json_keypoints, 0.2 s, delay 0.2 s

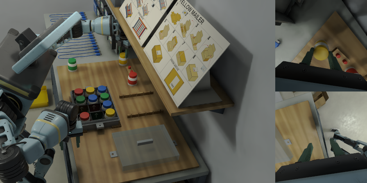R 347 -256 130, 0 1 -100, -94 -33 0, 57. L 517 600 86, 0 0 -100, 76 -65 1, 46. Base. Camera 600 -1199 1208, 1 78 -62, 100 4 8
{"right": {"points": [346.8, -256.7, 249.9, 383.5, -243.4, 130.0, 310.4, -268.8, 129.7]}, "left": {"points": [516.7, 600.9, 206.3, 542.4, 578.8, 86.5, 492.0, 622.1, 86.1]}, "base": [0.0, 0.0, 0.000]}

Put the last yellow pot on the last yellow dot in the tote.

{"left": {"points": [512.1, 588.0, 232.9, 534.1, 569.0, 113.0, 491.2, 605.9, 112.7]}, "base": [0.1, 0.0, 0.000]}
